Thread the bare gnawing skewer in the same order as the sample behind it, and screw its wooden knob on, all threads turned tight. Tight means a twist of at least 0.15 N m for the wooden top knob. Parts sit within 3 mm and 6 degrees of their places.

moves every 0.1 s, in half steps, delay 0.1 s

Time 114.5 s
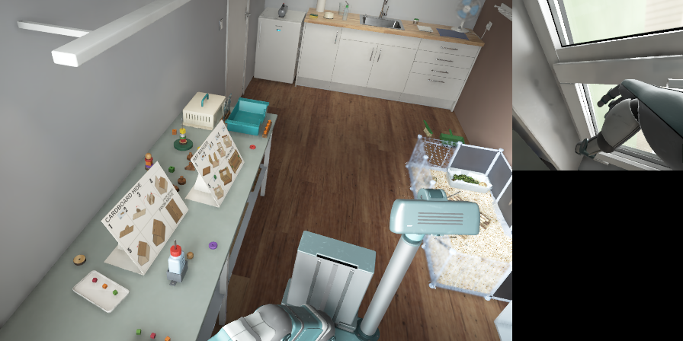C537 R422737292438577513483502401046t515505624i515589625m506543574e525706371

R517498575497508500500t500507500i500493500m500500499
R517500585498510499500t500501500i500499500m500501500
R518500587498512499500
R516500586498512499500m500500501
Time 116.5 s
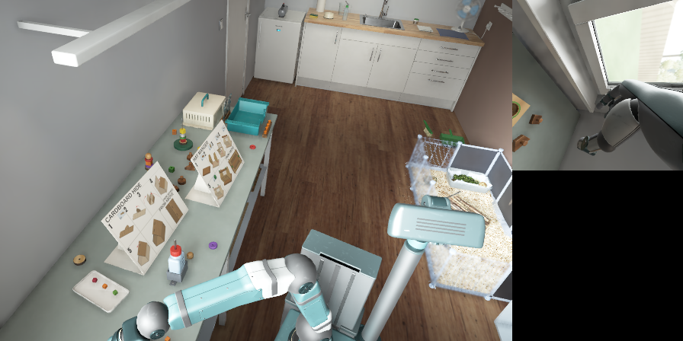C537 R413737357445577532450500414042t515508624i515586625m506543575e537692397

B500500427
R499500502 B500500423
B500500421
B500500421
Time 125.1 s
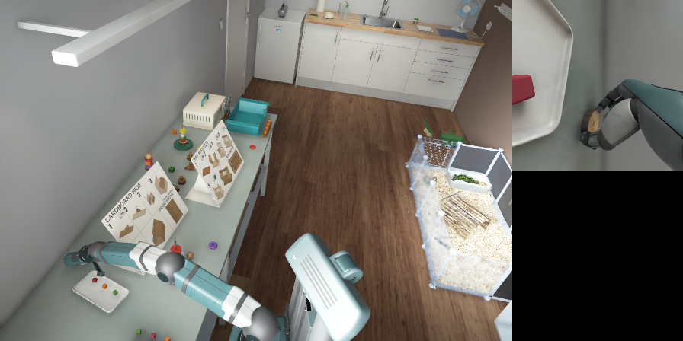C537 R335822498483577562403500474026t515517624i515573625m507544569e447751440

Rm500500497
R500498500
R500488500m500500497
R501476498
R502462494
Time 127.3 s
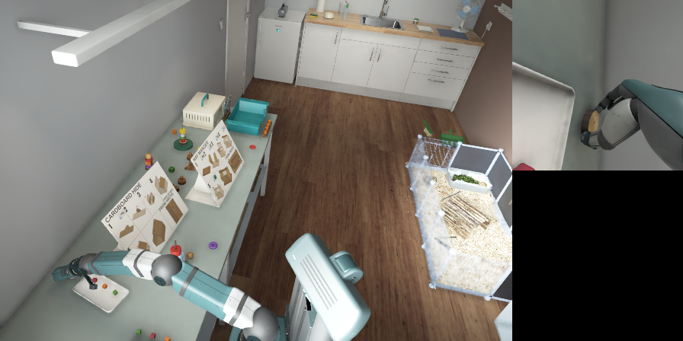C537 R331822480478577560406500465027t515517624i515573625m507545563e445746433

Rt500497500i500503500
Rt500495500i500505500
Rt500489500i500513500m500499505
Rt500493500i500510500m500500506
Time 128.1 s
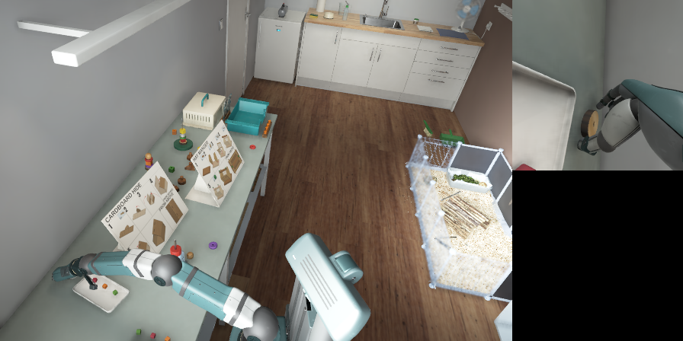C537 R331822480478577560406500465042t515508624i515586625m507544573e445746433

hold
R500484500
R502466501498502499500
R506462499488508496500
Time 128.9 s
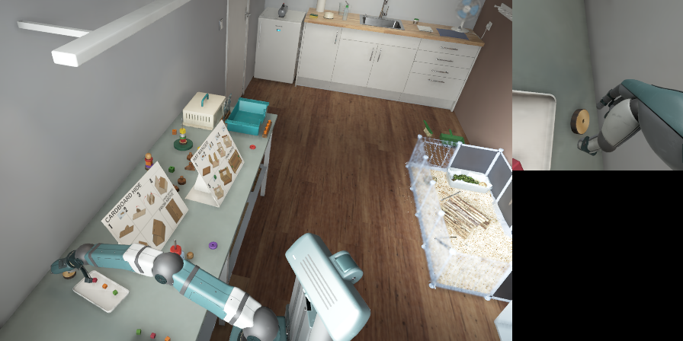C537 R334814479490588547402500479042t515508624i515586625m507543574e447743433

R511486498474526495500
R510488500475526497500
R510488500474528498500
R511490498476530499500
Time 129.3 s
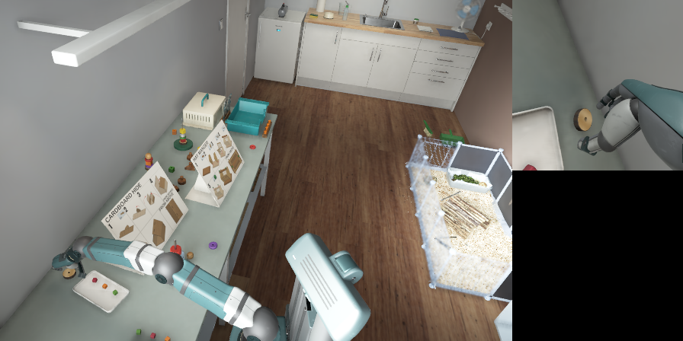C537 R337811478500595530400500500042t515508624i515586625m507543574e446744434

R510492500477528501500
R512492501478528503500
R512494501478530503500
R512494501479530505500
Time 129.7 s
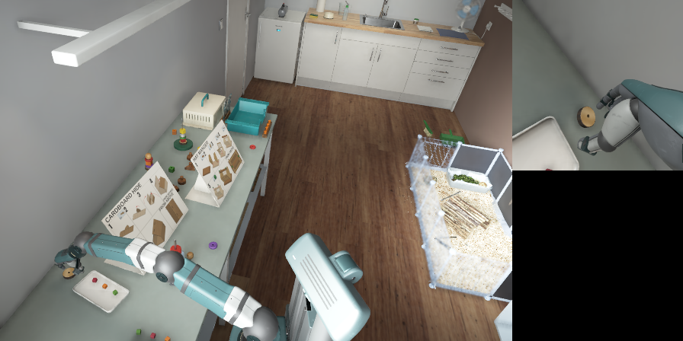C537 R339810477503599512402500522042t515508624i515586625m507543574e447743435

R510496503480530507500
R512496504480530507500
R513498502480530507500
R512500501481530509500
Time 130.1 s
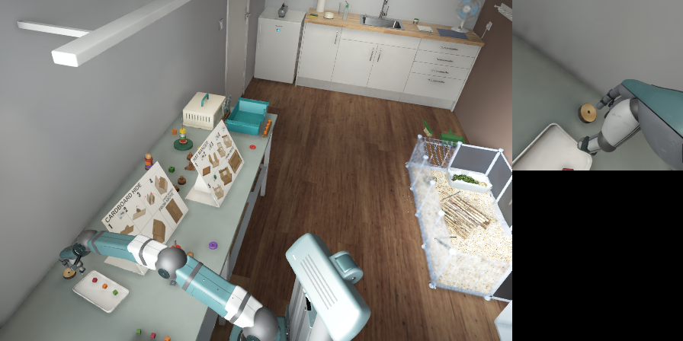C537 R341809477498600497410500544042t515508624i515586625m507543574e449738436

R512500501482530511500
R512500504482530511500
R512500504481530513500
R512500504482530514500
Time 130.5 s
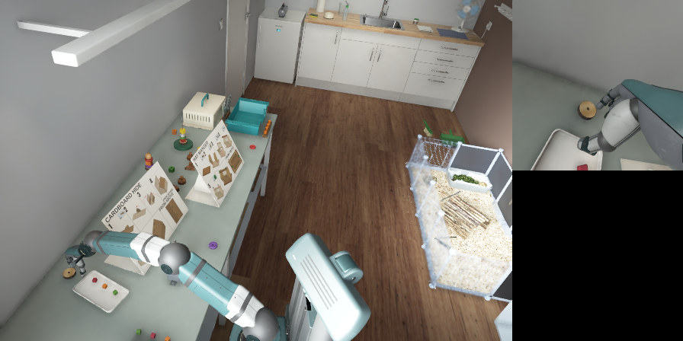C537 R343809477487598484423500563042t515508624i515586625m507543574e452733436

R512500504484528515500
R512498504484528518500
R512500504484528518500
R509500504484524518500
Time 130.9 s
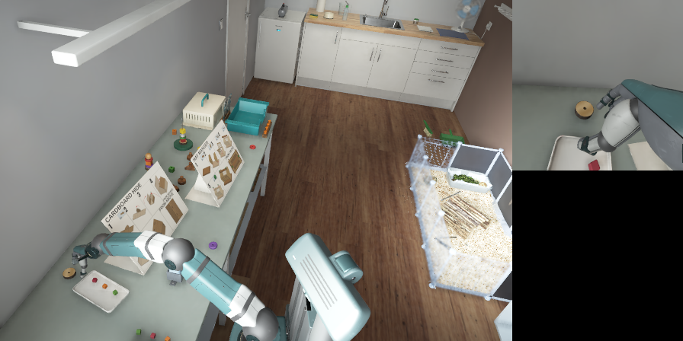C537 R345809478470592476438500579042t515508624i515586625m507543574e456727435

R508502503487522518500
R508502503489516515500
R506500502495510511500
R502500501496506505500
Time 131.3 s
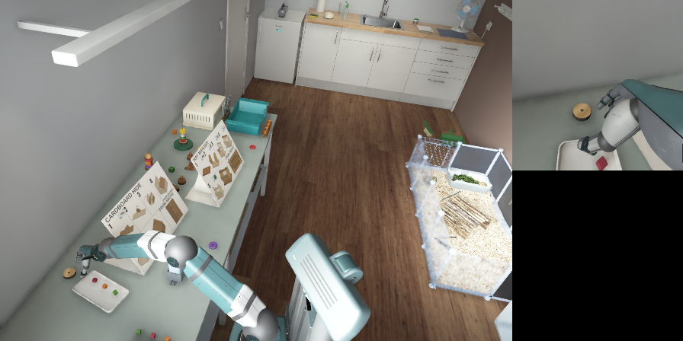C537 R346809478456586474449500586042t515508624i515586625m507543574e457725435

R500500500499502502500
hold
hold
R488506503
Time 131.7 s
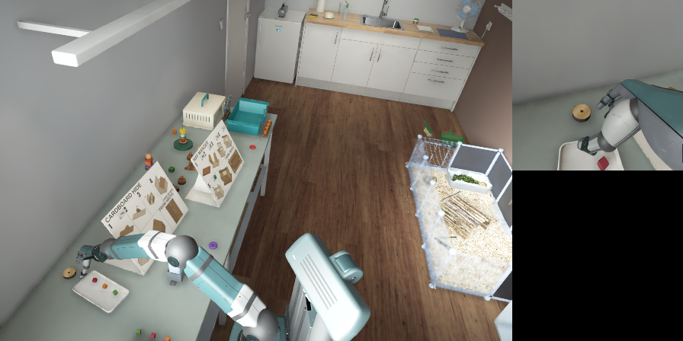C537 R346809478456586474449500586042t515508624i515586625m507543574e458725435

R472514507
R455522514
R443528517500498500500
R447536515
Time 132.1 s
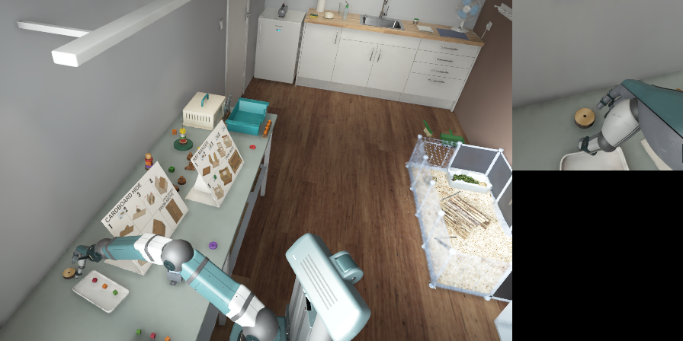C537 R337813481456586473449500586042t515508624i515586625m507543574e452736437

R459542512
R477538508
R492532504
R499518502
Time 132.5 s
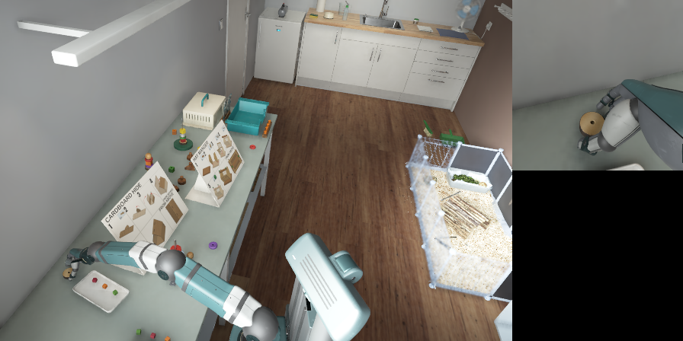C537 R332822482456586473448500586042t515508624i515586625m507543574e447747439

hold
hold
Rt500506500i500494500
Rt500512500i500488500
Ri500488500
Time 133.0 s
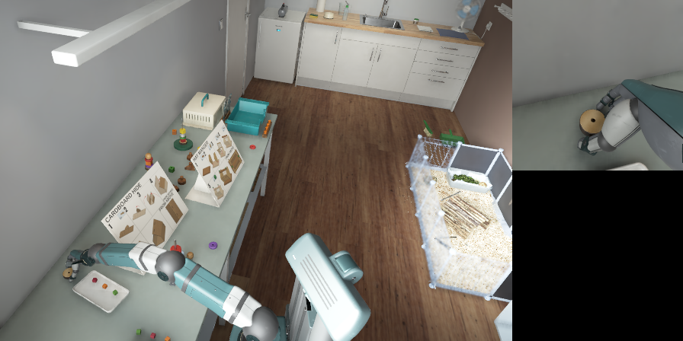C537 R331822483456586473448500586037t515511624i515583625m507543574e447748439

Rt500510500i500489500
Rt501498500i501498500
Rt501503499i501494499m500500499
Rt501508499i502490498m500500497
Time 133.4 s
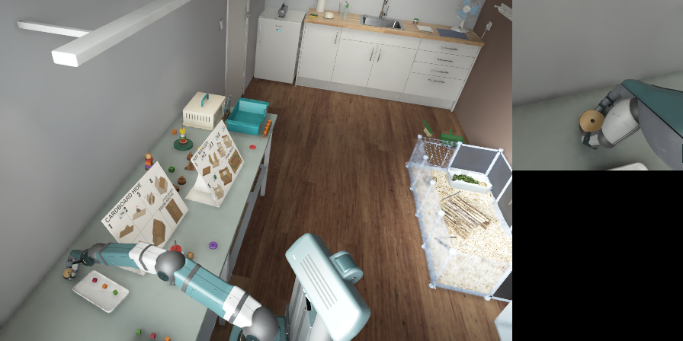C537 R331822483456586473448500586028t515516625i515575626m507543574e447748439

Rt500513498i501488498
Ri501489498m500500497
Rt501515498i501487498m500500497
Rm500500497
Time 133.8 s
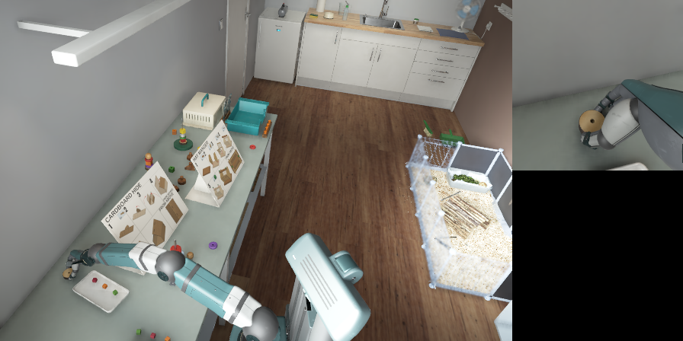C537 R331822483456586473448500586026t515517624i515574625m507543569e447748439

Rm500500497
hold
R500498500i502486497m500500497
R500484500
R501468498
R507448488t501513498m500501498
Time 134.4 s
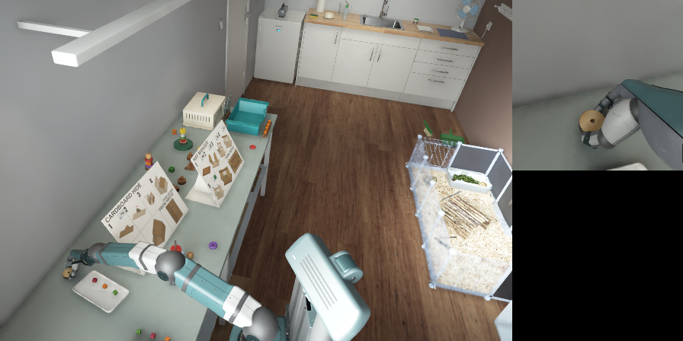C537 R331820483456586473448500586026t515518624i515574625m507543565e448746439

R512434477500498500500
R522424459500496500500
R531422444501494498500
R535422436501492498500
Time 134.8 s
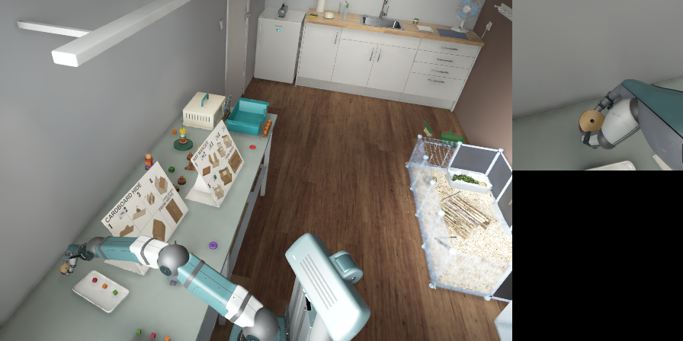C537 R335805476456586472447500585026t515518624i516574625m507544563e454730434

R535426432498492499500
R534426430498492499500
R534424430498492499500
R534426430498492499500
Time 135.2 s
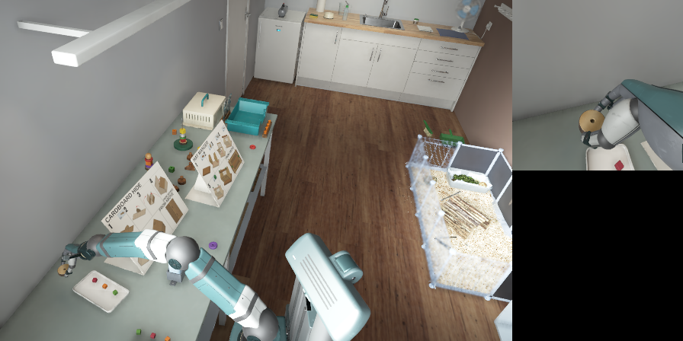C537 R343789461458586470442500581026t515518624i516574625m507544563e463714426

R535426429500490500500
R535426429501490498500t502513498i501486497m500501499
R535426432500490497500
R531430434498492499500
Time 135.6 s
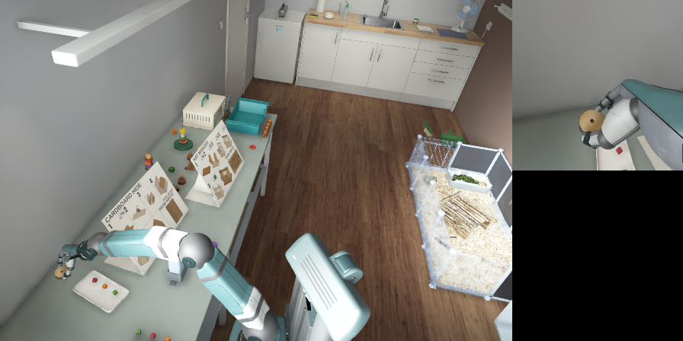C537 R351773447460586468437499577027t515517624i515573625m507545563e475702418

R528436439500492500500
R522452454500494500500
R513468469498496499500
R505484484
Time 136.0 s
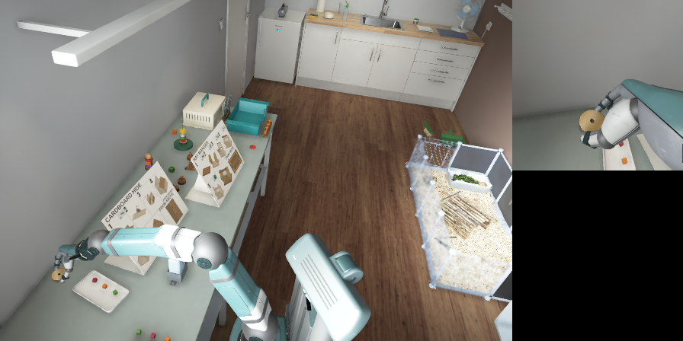C537 R357760436461586465433500574027t516517624i515573625m507545562e482697414

hold
hold
hold
R500500497 B496500499
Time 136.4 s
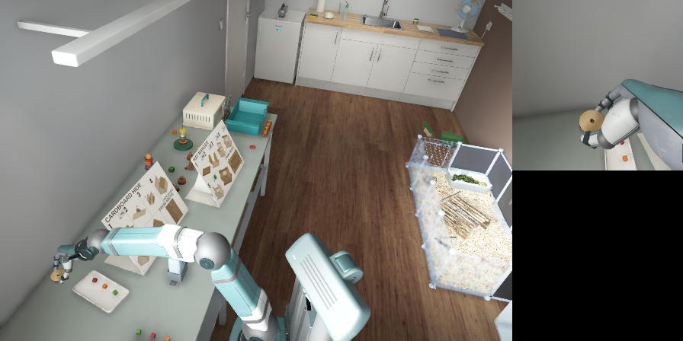C537 R357759434462586465432500574027t516517624i515573625m507545562e483697414

B484500499
B470500500
B463500500
B469500500
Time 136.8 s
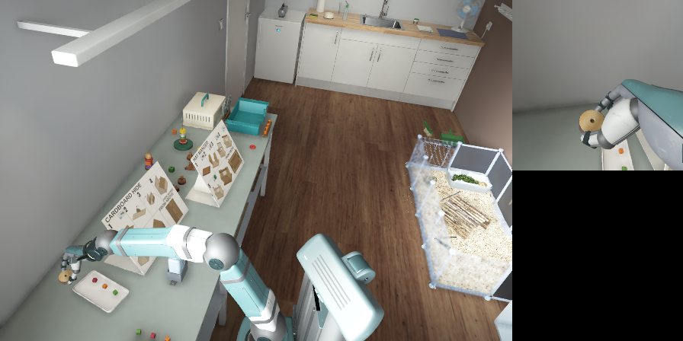C537 R368759434462586465433500574027t516517624i515573625m507545562e494697414

B484500500
B497500498
B501500493
B501500486
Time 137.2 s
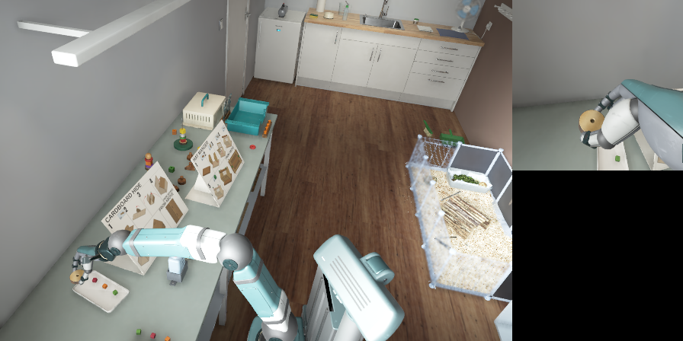C537 R372759436462586465433500574027t516517624i515573625m507545562e498697415

B500500480
R502500501 B500500474
B500500469
R500498503 B500500463
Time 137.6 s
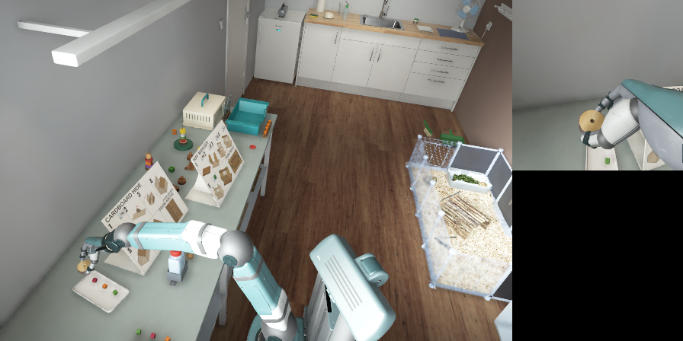C537 R375759449459586468439500579027t516517624i515573625m507545562e499697419

B500500457
B500500452
B500500448
R502500501 B500500443
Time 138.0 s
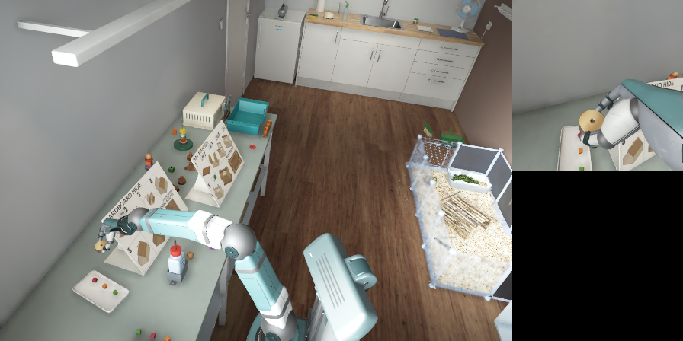C537 R383759474455586474451500587027t516517624i515573625m507545562e501697426

B500500439
B500500434
B500500431
B500500427
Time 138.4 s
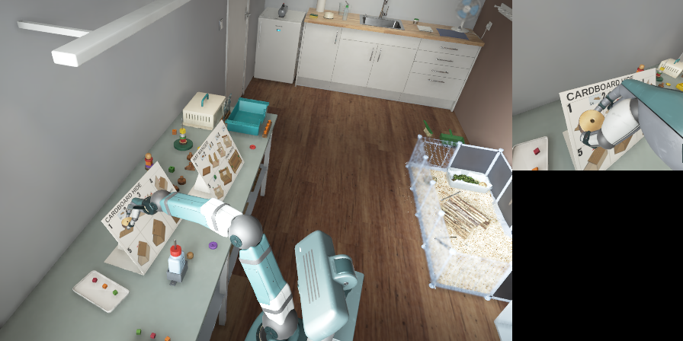C537 R400759506451586484469500595027t516517624i515573625m507545562e506697436

B500500425
R502500501 B500500423
B500500420
B500500417
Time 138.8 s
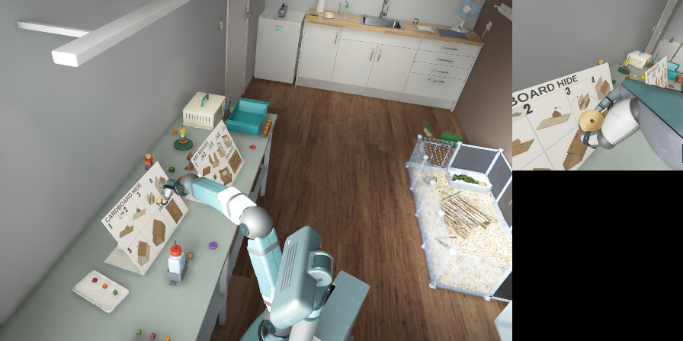C537 R428759539449586496492500600027t516517624i515573625m507545562e515697445

B500500416
B500500416
B500500416
B500500415
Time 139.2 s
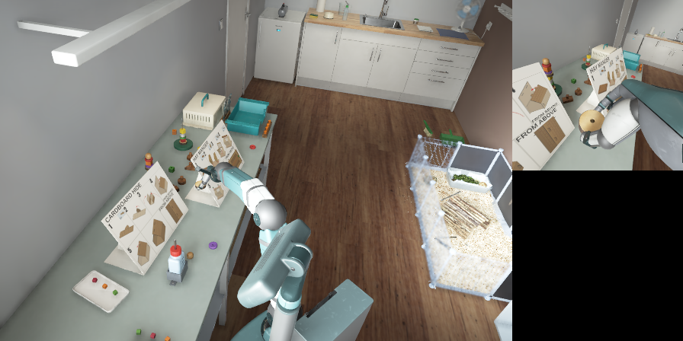C537 R466759566449586509518500598027t516517624i515573625m507545562e526697454

B500500415
B500500416
B500500418
B500500419
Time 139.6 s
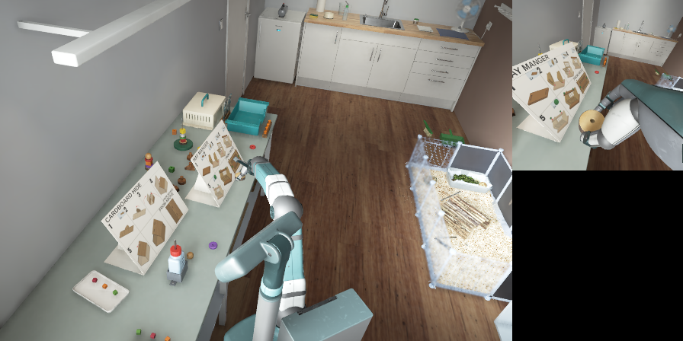C537 R510759582453586522542500591027t516517624i515573625m507545562e539697458

Rt500514498 B500500422
B500500425
B500500427
B500500430
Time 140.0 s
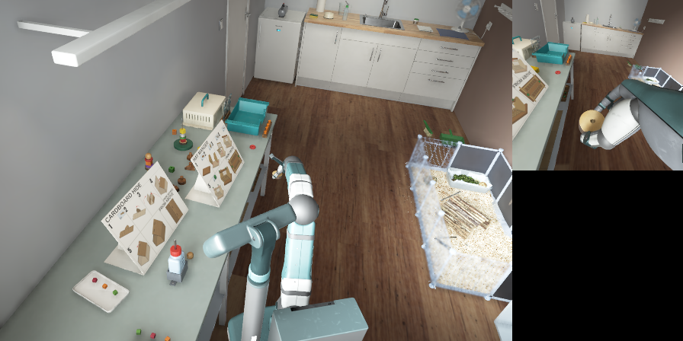C537 R552759587459586532562500578027t515517624i515573625m507545562e552697460

B500500434
B500500439
R500500500 B500500443
B500500447
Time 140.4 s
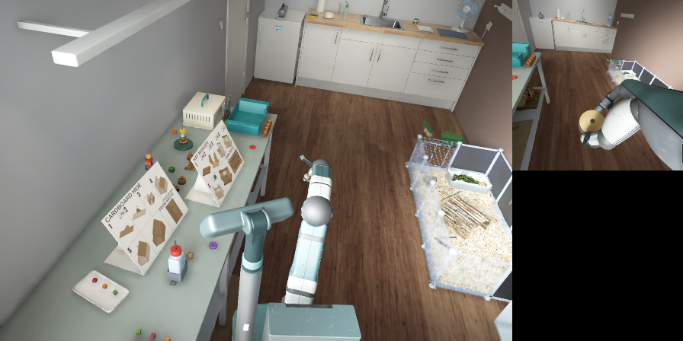C537 R587759584466586539576500565027t515517624i515573625m507545562e562697459

B500500452
B500500458
B500500463
R500500500 B500500468
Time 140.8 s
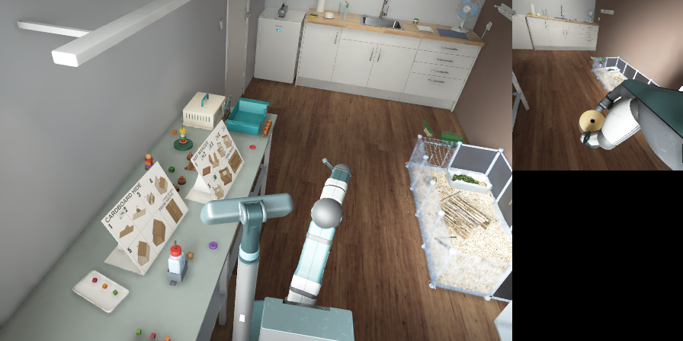C537 R610759577472586543584500554027t515517624i515573625m507545562e569697457

B500500475
B500500480
R498498499 B500500486
R497498500 B500500492
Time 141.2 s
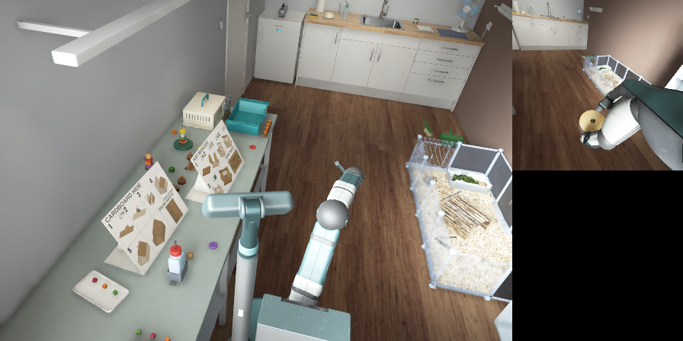C537 R621759573475586545587500549027t515517624i515573625m507545562e572697456

hold
B503500500
B508500501
R502502501 B513500501
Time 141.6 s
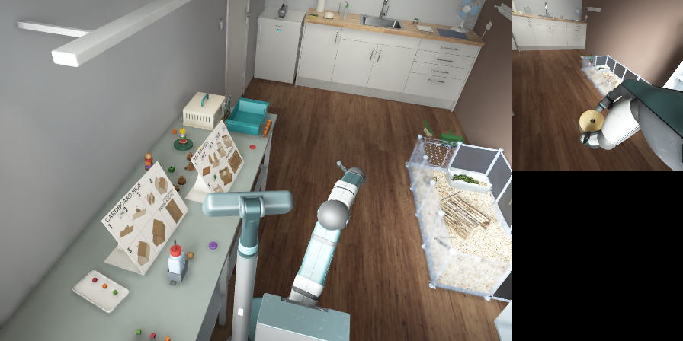C537 R622759574475586545587500548027t515517624i515573625m507545562e573697457

B517500500
B521500500
B525500500
B529500500
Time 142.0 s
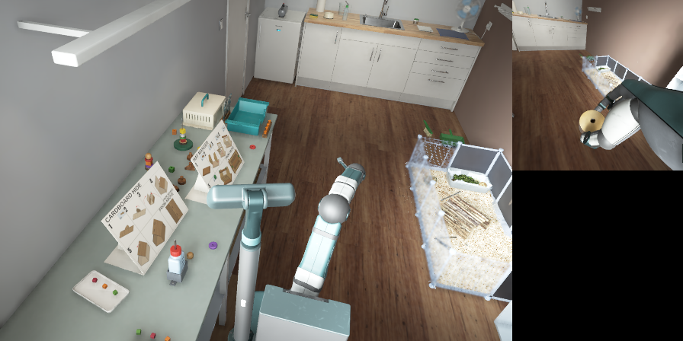C537 R624759583475586545587500548027t515517624i515573625m507545562e575697466

B534500500
B538500500
B541500500
B545500500
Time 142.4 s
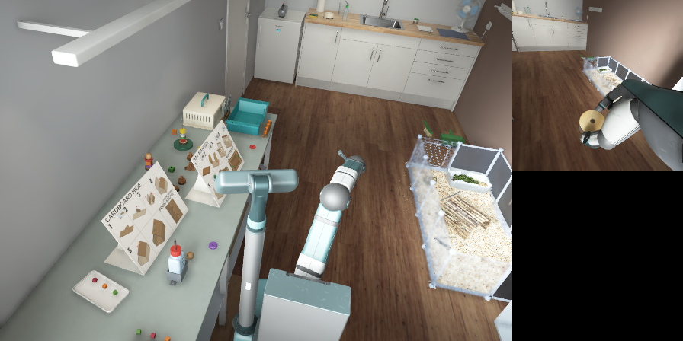C537 R627759599475586545587500548027t515517624i515573625m507545562e578697482

B549500500
B552500500
B555500500
B558500500
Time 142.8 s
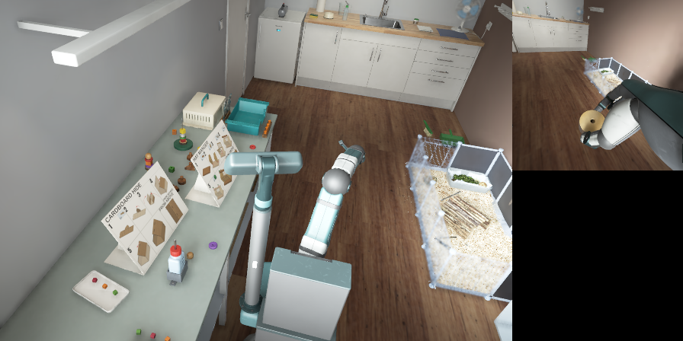C537 R632759621475586545587500548027t515517624i515573625m507545562e583697504

B561500501
B563500501
B565500500
B568500500
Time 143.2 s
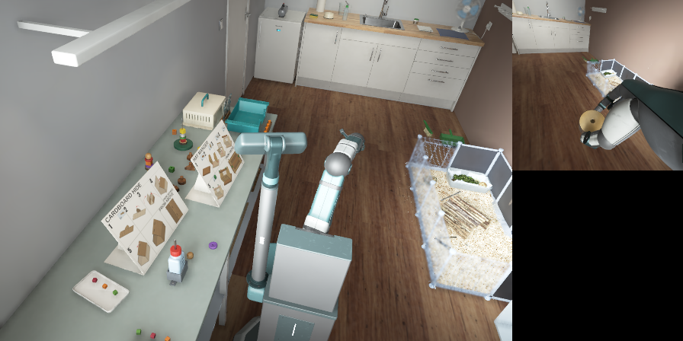C537 R638759648475586545587500549027t515517624i515573625m507545562e590697531

B570500500
B571500500
B572500500
B573500500
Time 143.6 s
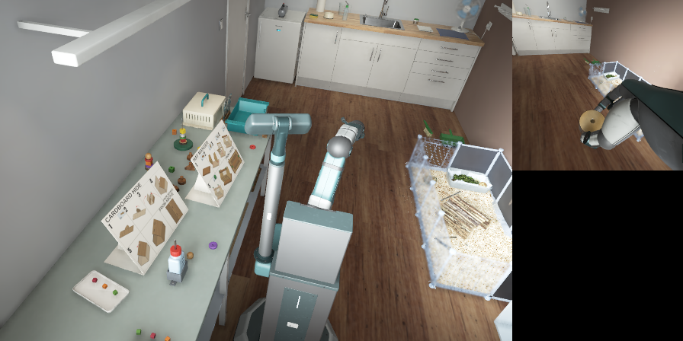C537 R645759679475586545587500549027t515517624i515573625m507545562e596697561

B575500500
B575500500
B574500500
B574500500
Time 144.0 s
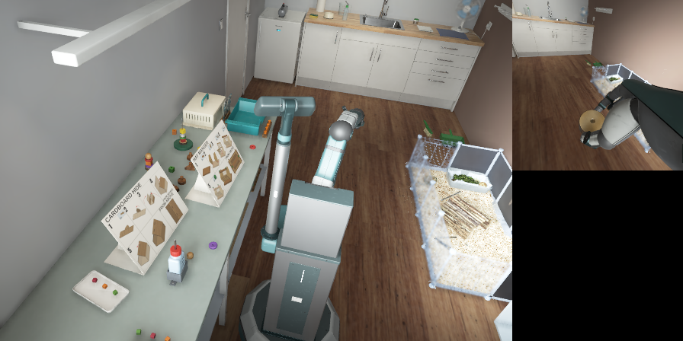C537 R653759711475586545587500549027t515517624i515573625m507545562e604697593

Rt502514498 B574500500
B574500500
B573500501
B572500501
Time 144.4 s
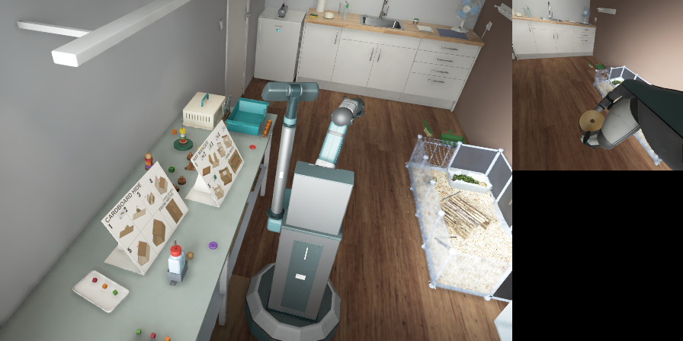C537 R660759743475586545587500549027t515517625i515573625m507545562e611697625

B570500500
B569500500
B567500500
B565500500
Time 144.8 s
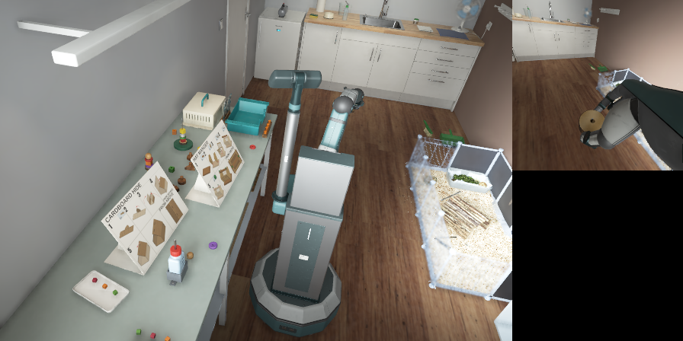C537 R666759772475586545587500549027t515517625i515573625m507545562e618697655

B562500500
B560500500
B557500500
B554500500
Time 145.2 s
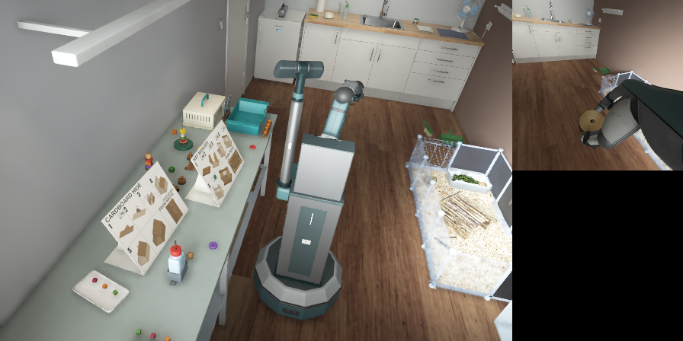C537 R672759798475586545587500549027t515517625i515573625m507545562e623697681

B550500500
B547500500
B543500500
B540500500
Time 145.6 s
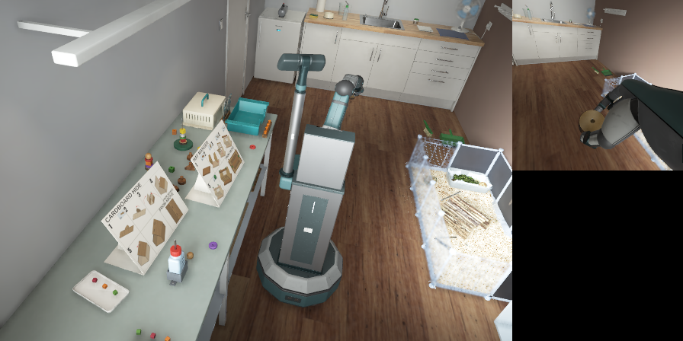C537 R677759819475586545587500549027t515517625i515573625m507545562e628697701

B536500500
B532500500
B527500500
B523500500
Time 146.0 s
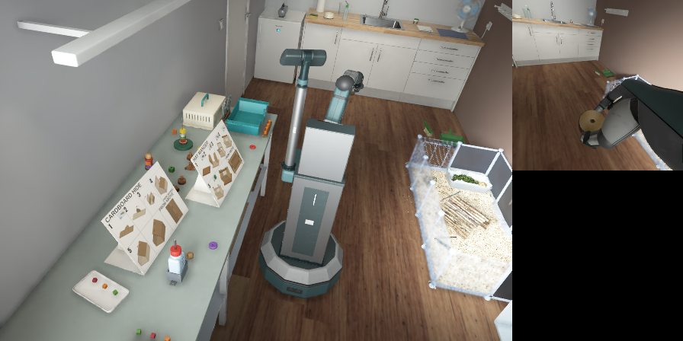C537 R680759833475586545587500549027t515517625i515573625m507545562e631697715

B519500500
B515500500
B510500500
B506500500
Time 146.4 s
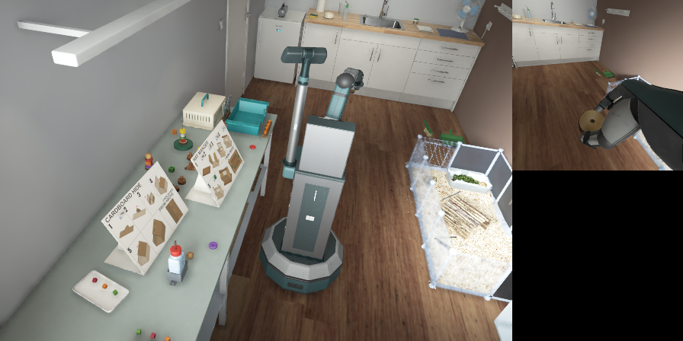C537 R681759840475586545587500549027t515517625i515573625m507545562e633697722

B502500501
B500500505
B500500512
B500500519
